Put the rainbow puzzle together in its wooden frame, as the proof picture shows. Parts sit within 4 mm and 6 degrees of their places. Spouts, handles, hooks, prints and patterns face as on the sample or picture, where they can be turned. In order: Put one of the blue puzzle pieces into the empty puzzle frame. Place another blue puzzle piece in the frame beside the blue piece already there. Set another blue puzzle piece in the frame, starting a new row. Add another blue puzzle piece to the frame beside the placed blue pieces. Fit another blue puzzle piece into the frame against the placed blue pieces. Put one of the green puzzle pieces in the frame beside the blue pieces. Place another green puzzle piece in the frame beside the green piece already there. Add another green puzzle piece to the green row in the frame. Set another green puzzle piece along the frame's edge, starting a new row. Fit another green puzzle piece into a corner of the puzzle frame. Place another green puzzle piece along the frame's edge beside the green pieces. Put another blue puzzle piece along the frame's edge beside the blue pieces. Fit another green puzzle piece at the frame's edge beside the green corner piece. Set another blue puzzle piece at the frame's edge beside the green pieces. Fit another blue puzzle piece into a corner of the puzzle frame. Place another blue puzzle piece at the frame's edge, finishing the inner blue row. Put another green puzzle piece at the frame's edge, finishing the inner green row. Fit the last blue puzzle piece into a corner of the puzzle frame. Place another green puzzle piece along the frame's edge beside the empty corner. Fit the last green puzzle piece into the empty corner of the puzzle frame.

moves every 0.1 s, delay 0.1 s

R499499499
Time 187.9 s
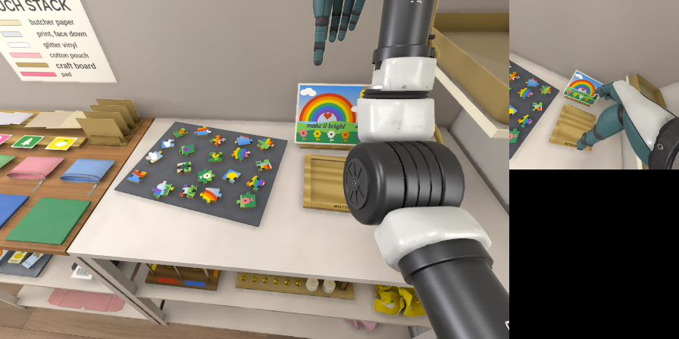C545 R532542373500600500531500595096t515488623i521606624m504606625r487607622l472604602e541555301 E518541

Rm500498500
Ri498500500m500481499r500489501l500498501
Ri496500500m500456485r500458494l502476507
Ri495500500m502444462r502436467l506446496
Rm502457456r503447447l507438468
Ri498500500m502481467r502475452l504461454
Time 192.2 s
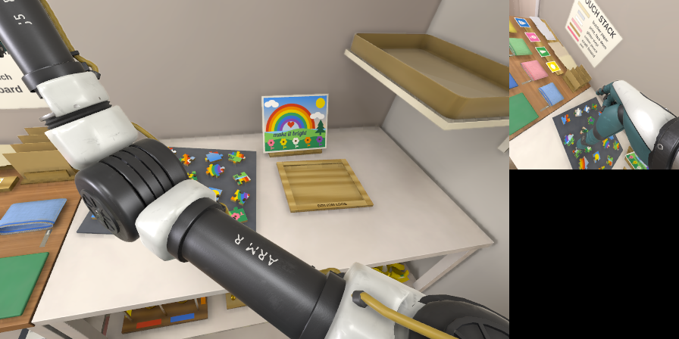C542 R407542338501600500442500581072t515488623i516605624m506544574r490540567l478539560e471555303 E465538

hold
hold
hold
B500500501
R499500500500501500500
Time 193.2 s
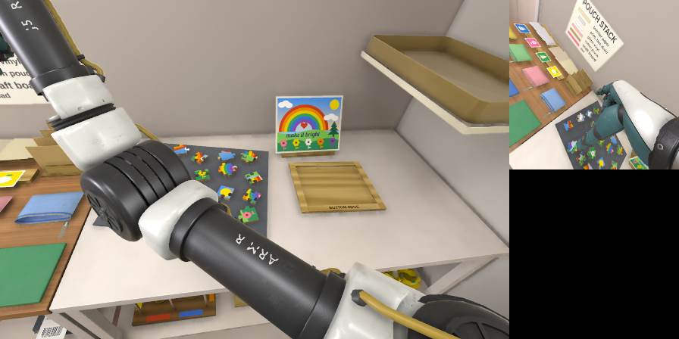C542 R407544345496600504450495586072t515488623i516605624m506544574r490540567l478539560e471557304 E465538

R500508531505512507500
R502510537507514507500
R504510541508516507500
R506510545510517508500
R508511548511518509500
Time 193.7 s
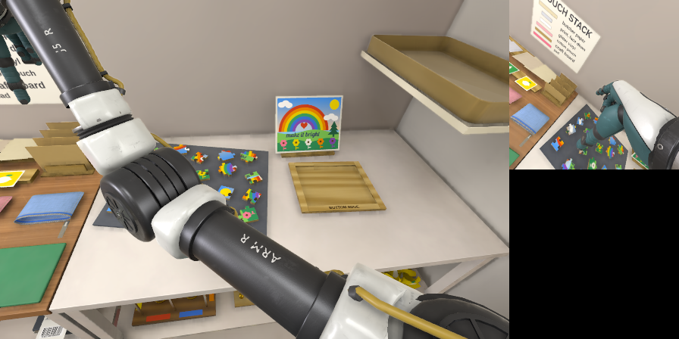C542 R407549362488598515470482594072t515488623i516605624m506544574r490540567l478539560e473561306 E465538

R512512551513518510500
R515512553514518510500
R518511553516517510500
R520511553518516510500
R523511552520515510500
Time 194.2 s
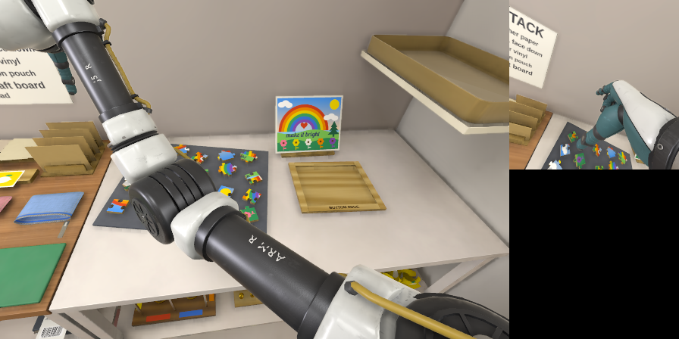C542 R413555389480589541504459591072t515488623i516605624m506544574r490540567l478539560e478569310 E465538

R525510550521513509500
R526510546523510508500
R526511543524507506500
R524511538524504505500
R522511533524501504500
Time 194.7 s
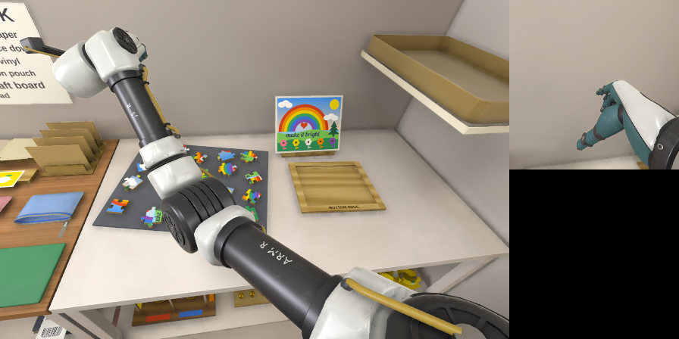C542 R427560417479561576527429565072t515488623i516605624m506544574r490540567l478539560e487583314 E465538

R519513527523497503500
R515516520522492500500
R508518514520488498500
R498517506518484497500
R487512499515481496500
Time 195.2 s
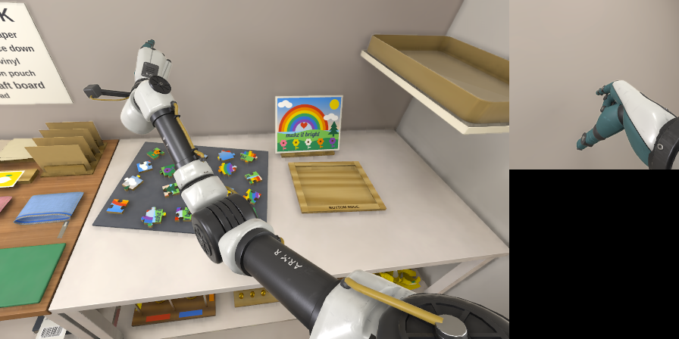C542 R432567428469534589521411541072t515488623i516605624m506544574r490540567l478539560e495592315 E465538

R479508493513478495500
R477507490511476493500
R479511488508475491500
R484517487505475489500
R491521489501476486500
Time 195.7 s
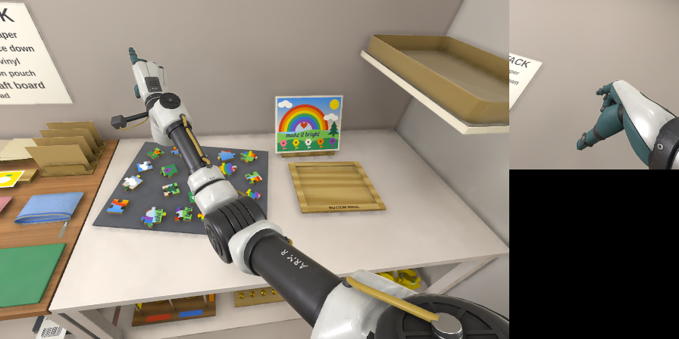C542 R421573424439524576497404528072t515488623i516605624m506544574r490540567l478539560e499595317 E465538

R500523493498479484500
R508525497494482482500
R516528501491486481500
R522529503488490480500
R527531504486494479500
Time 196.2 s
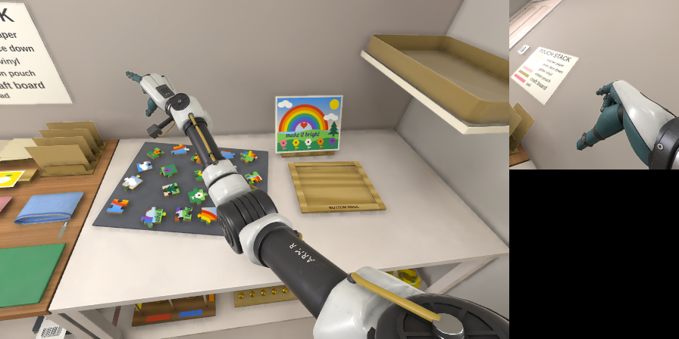C542 R423588422429548552462412529072t515488623i516605624m506544574r490540567l478539560e504594320 E465538

R532532505484497479500
R537532505483500480500
R541530506482503480500
R543527505482506481500
R545523504483509482500
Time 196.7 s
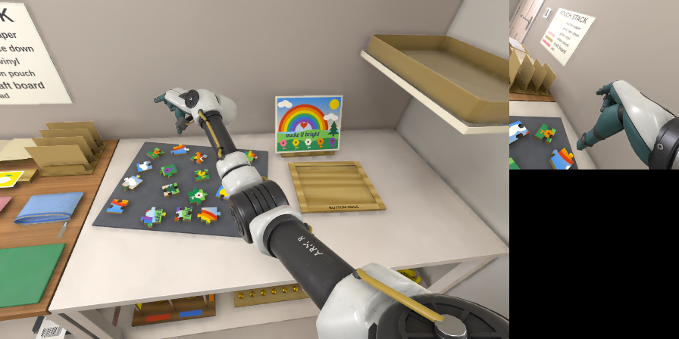C542 R442605425451581532436442550072t515488623i516605624m506544574r490540567l478539560e509592324 E465538

R545520503484510483500
R545517502485512484500
R544513502486512486500
R542511500488513487500
R540507500489513488500
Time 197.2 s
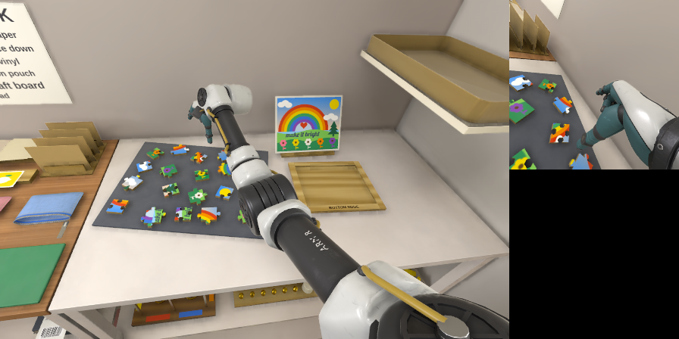C542 R467617427481597513438478575072t515488623i516605624m506544574r490540567l478539560e514589328 E465538

R534505498491512490500
R531503498492511491500
R527502498494510492500
R522500498495509494500
R516499497496507496500
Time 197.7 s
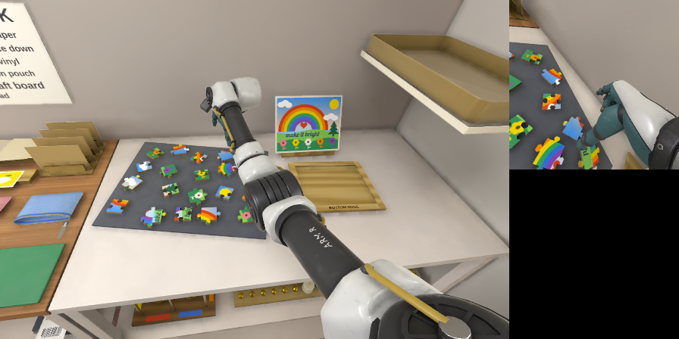C542 R482619426496600503450495586072t515488623i516605624m506544574r490540567l478539560e516588329 E465538

R511498497497505497500
R506498498
R502498498
hold
hold
hold
